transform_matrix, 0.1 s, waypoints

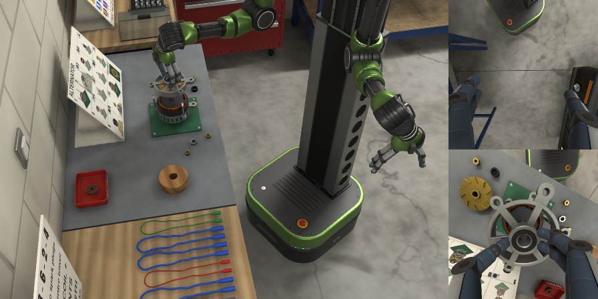R 465 -349 211, -1 3 -100, 0 100 3, 41, tips 0 -29 145, 12 29 147, -12 29 146. L 198 480 256, 0 0 -100, -81 59 0, 126, tips 0 75 145, 12 -74 147, -12 -74 147. Base. Camera 1175 893 1439, -40 -52 -76, -77 63 -3
right matrix: -1.000 0.001 -0.012 0.465 0.001 0.999 0.032 -0.349 0.012 0.032 -0.999 0.211; gripper: 0.041; thumb: 0.000 -0.029 0.145; index: 0.012 0.029 0.147; middle: -0.012 0.029 0.146
left matrix: -0.589 -0.808 0.001 0.198 -0.808 0.589 -0.001 0.480 0.000 -0.001 -1.000 0.256; gripper: 0.126; thumb: 0.000 0.075 0.145; index: 0.012 -0.074 0.147; middle: -0.012 -0.074 0.147
base: 0.000 0.000 0.000

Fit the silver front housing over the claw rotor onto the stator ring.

right matrix: -1.000 0.010 0.000 0.465 0.010 1.000 0.027 -0.349 0.001 0.027 -1.000 0.174; gripper: 0.026; thumb: 0.000 -0.011 0.139; index: 0.012 0.013 0.143; middle: -0.012 0.013 0.142
left matrix: -0.587 -0.810 0.002 0.198 -0.810 0.587 -0.006 0.479 0.004 -0.005 -1.000 0.256
